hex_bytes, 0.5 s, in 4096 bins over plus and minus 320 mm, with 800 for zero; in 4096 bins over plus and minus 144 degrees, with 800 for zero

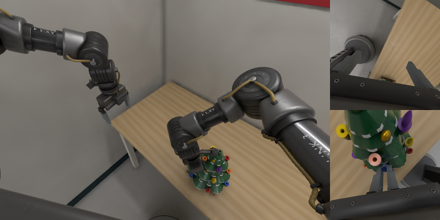R 147 648 257, 34 94 6, 18 0 -98, 11. L -206 476 421, 0 100 0, 52 0 85, 110. Base. Camera 813, 0 74 67, 100 0 0

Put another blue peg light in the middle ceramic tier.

7F07FF8328007FD800ED5800800800800800800000800800800
